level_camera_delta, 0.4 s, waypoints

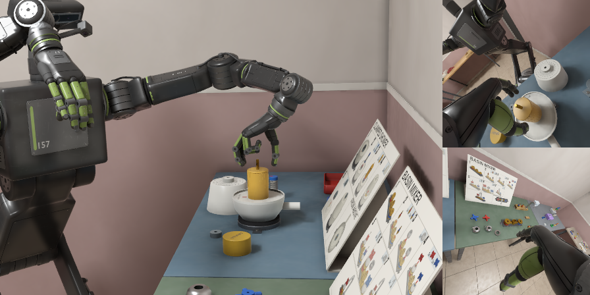R -298 211 1264, 0 100 0, 63 0 -78, 96, tips 15 -12 123, 21 106 124, 4 106 125, -13 107 122, -28 104 102. L 83 412 1681, 0 100 1, 97 0 -23, 67, tips 14 -6 124, 24 -88 125, 6 -88 125, -10 -40 66, -21 -39 59. Base. Camera 586, -1 22 98, 100 4 0

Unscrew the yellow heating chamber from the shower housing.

R500499500500500500500 L501536500499501500485t501490500i500509500m500509500r500500500l500500500 B500500500
